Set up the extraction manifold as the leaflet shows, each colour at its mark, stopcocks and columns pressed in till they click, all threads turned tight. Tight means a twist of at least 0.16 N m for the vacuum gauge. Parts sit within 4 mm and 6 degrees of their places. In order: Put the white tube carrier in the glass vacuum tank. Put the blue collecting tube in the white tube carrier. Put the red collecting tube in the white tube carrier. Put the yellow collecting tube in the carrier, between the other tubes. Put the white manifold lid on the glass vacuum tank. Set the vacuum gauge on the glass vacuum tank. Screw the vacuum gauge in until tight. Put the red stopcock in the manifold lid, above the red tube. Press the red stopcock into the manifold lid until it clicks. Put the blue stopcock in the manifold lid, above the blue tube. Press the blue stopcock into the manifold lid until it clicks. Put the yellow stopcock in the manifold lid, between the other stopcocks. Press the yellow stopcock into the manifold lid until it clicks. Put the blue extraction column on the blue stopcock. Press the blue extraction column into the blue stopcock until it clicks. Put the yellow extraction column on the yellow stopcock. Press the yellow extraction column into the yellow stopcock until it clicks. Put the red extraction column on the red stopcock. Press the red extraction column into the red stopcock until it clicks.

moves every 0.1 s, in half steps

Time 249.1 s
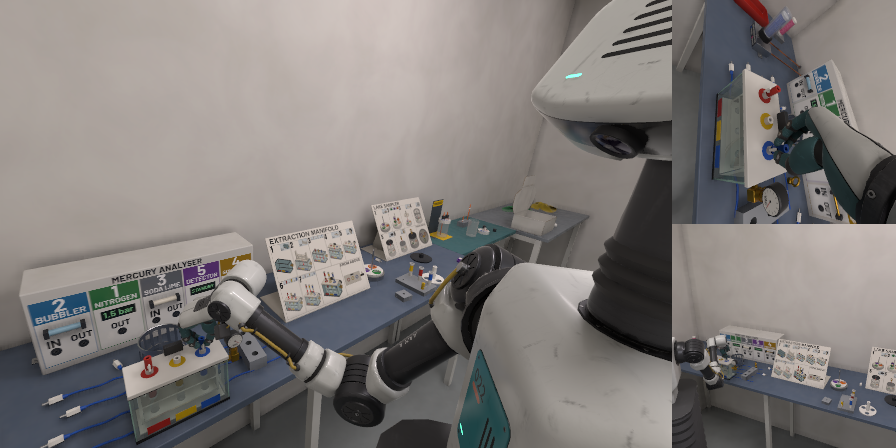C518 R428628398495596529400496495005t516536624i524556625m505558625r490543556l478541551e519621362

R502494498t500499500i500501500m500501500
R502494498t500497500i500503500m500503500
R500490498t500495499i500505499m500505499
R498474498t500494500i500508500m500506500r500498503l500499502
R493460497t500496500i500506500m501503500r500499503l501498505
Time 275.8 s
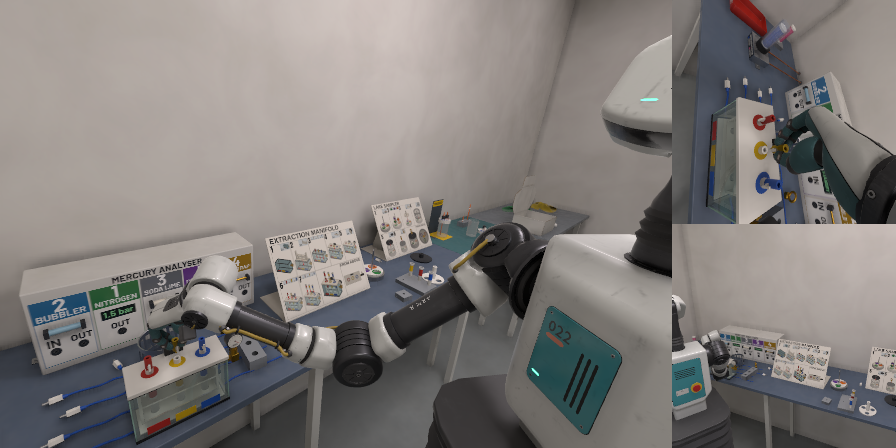C518 R417623390496595530400497496005t514537624i524557625m506558625r490543556l478542551e516608372

hold
hold
hold
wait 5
R503504495502504500500
R503514493502508500500
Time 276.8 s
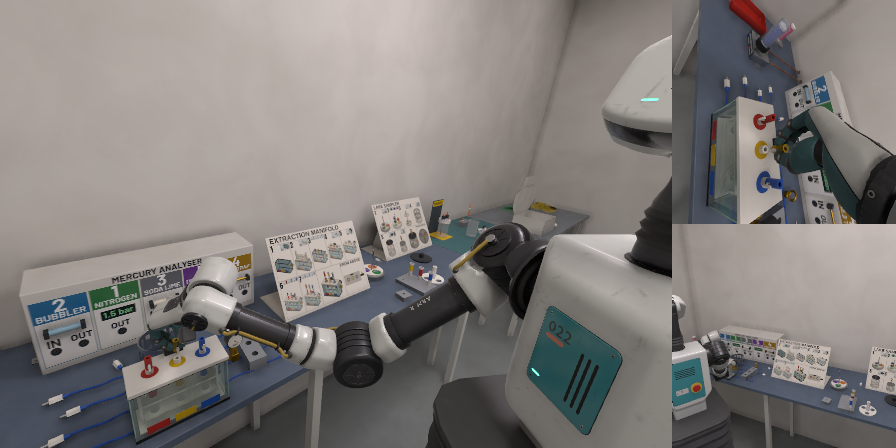C518 R417624390497595530400497498005t514537624i524557625m506558625r490543556l478542551e516608372

R503520493
R504518497500504500500
R504512497
hold
hold
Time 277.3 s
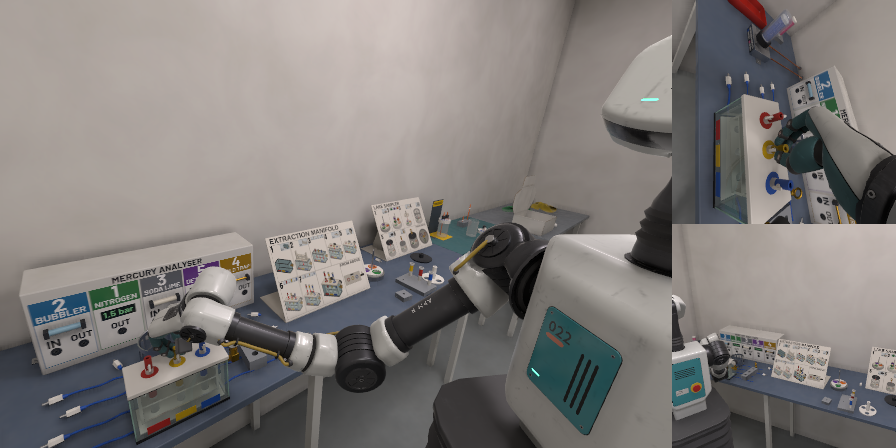C518 R417628389498595530400497501005t514537624i524557625m506558625r490543556l478542551e517610371

hold
hold
hold
hold
R502498500500502500500
R502500500
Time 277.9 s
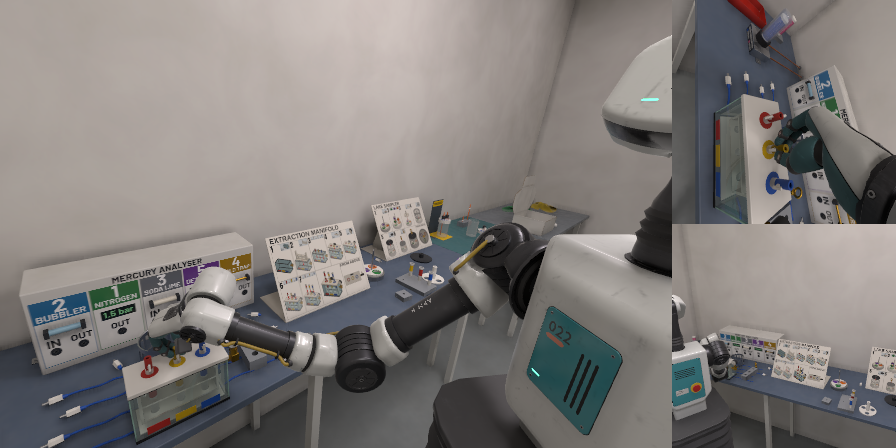C518 R417628389498595530400498502005t514537624i524557625m506558625r490543556l478542551e517610371

hold
Rt500509497i499497499m500495498
R502498500t500503499i500499499m500498499
R502496500t500499500i500501500m500501500
R502494500t500497500i500503500m500503500
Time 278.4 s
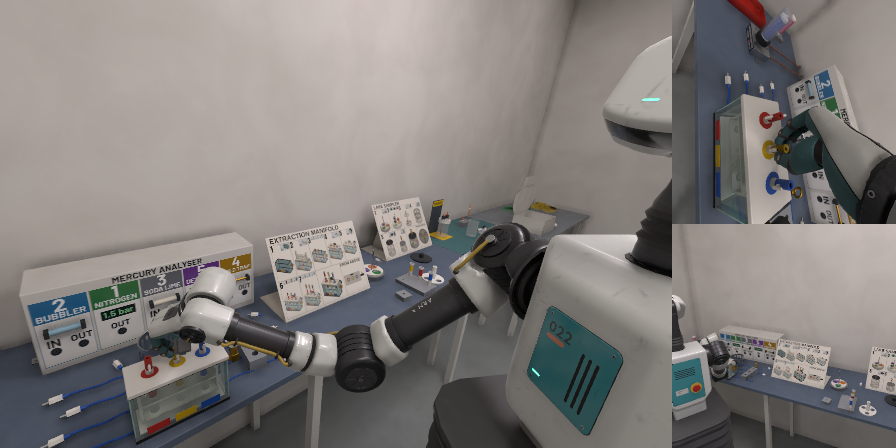C518 R417628390498595530400498502008t514535625i524558625m506559625r490543556l478542551e517609371

R502488500t500495500i500505500m500505500
R500474500496500501500t501493500i500508500m500507500r500498503l501498502
R498460500490500502500t501495500i500504501m500503500r500497504l500499503
R490462504480500501500t501498500r500498507l501498505
R485474506470500501500l500499503
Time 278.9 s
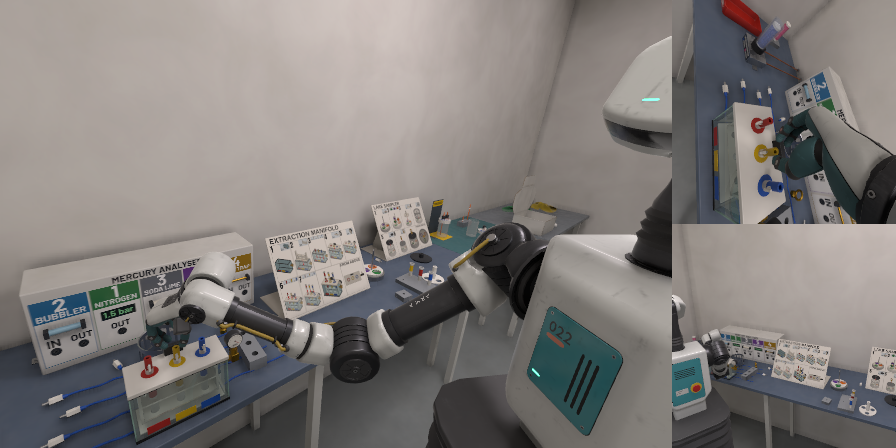C518 R416622390498598520400497502020t515529625i524564626m506565625r490540562l478540556e514607373

R481488507464500500500r500500504
R483496507465500499500l500500502
R490498504478500501500r500500502
hold
Rl501500502
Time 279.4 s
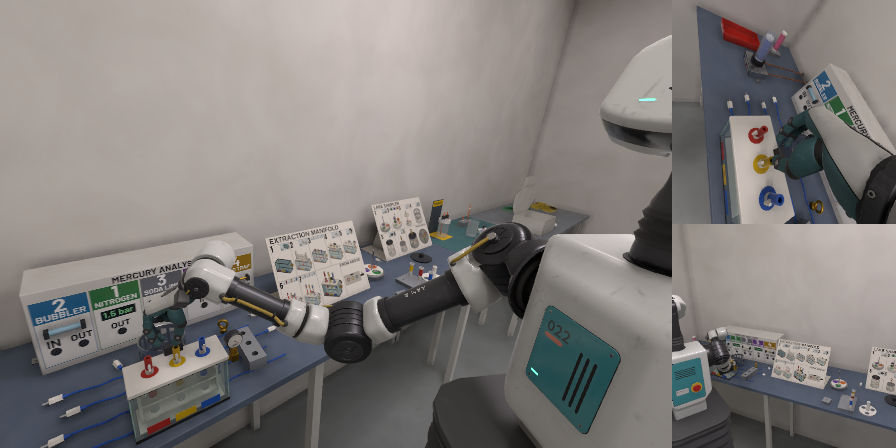C518 R412622391498600500400498502020t515529625i524564626m506564625r490540566l478540558e512602381

R504496497500500500500
hold
R502496500
hold
hold
hold
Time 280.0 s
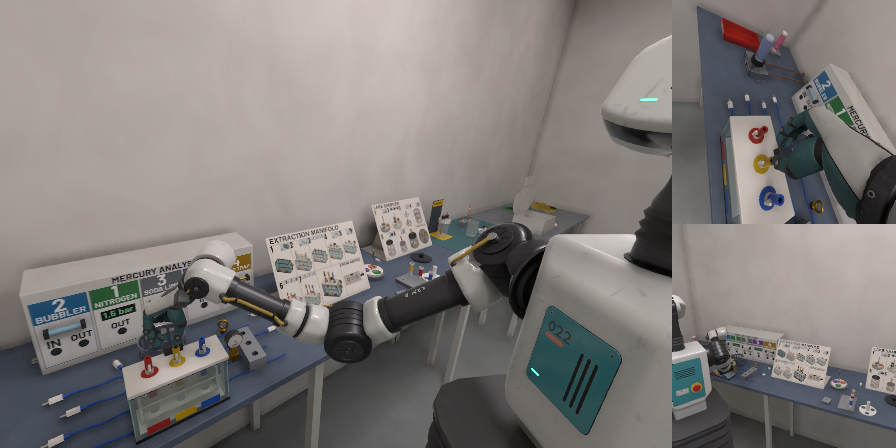C518 R412622391498600500400498502020t515529625i524564626m506564625r490540566l479539559e512602381

R502500498
R502506498
R502508500
R502504500
hold
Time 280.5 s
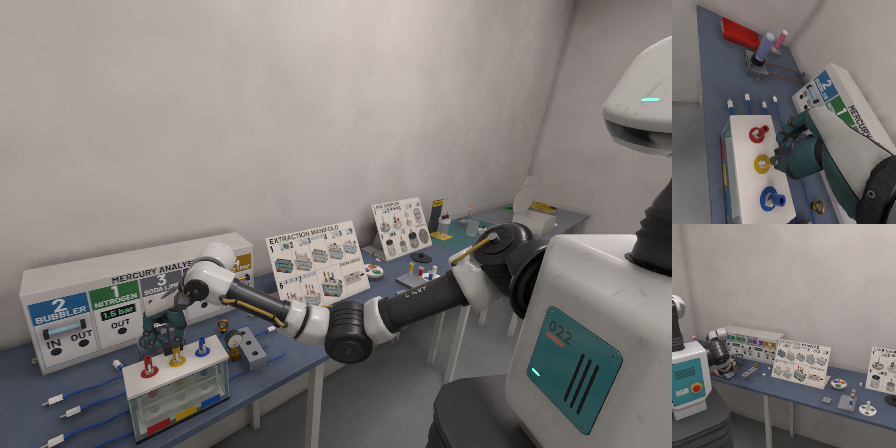C518 R412623391498600500400498502020t515530624i524564626m506564625r490540566l479539559e512602381

R504504497500498500500
R503504495500490500500
R503502495500484500500
R501502496500480500500t501499500
R501502496500480500500
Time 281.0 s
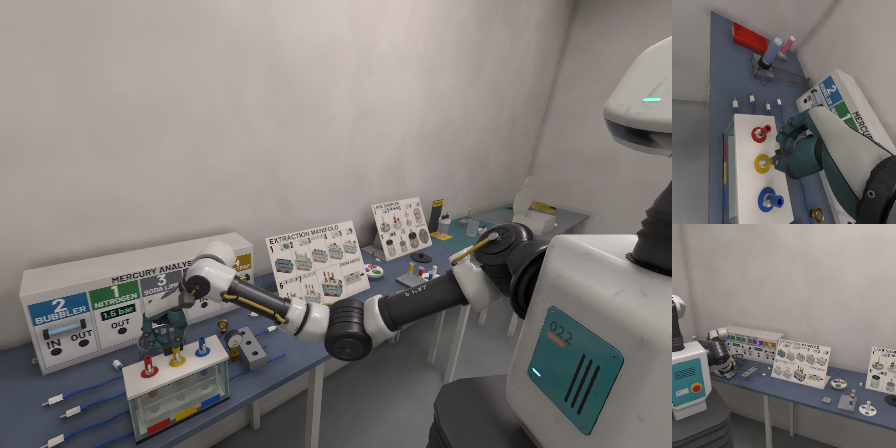C518 R412623390498600500400498493020t515530624i524564626m506564625r490540566l479539559e511602382

R503502495500486500500
hold
R504502497
hold
hold
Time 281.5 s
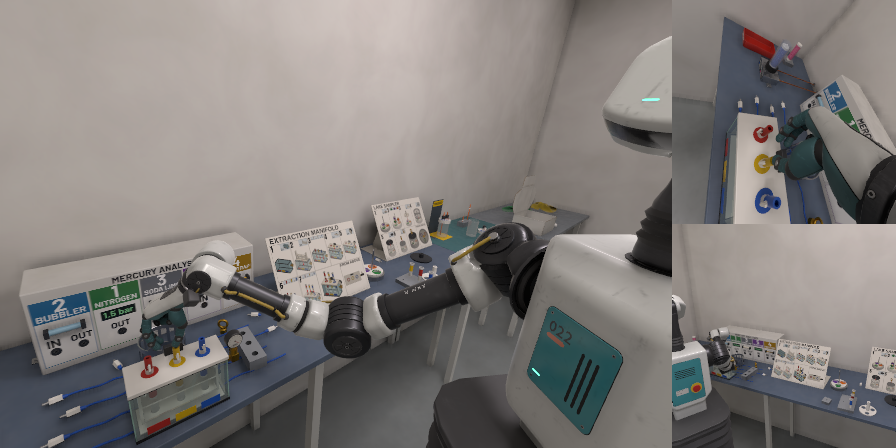C518 R412623390498600500401498487020t515529624i524564626m506564625r490540566l479539559e511601383

hold
hold
R504512497
R502520498
R502528498t501499501
